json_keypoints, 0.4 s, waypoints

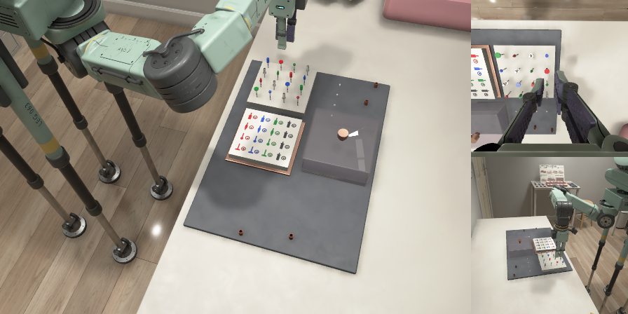R 596 246 905, 0 0 -100, -10 100 0, 18. Base. Camera 856 -524 1628, -27 48 -83, 92 40 -6
{"arm": {"points": [596.0, 245.4, 1024.5, 598.1, 226.9, 904.5, 594.4, 264.3, 904.5]}, "base": [0.0, 0.0, 0.000]}

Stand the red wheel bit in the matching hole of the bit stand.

{"arm": {"points": [600.1, 239.0, 960.5, 602.5, 218.7, 840.5, 598.4, 260.1, 840.6]}, "base": [-0.2, -0.1, 0.000]}
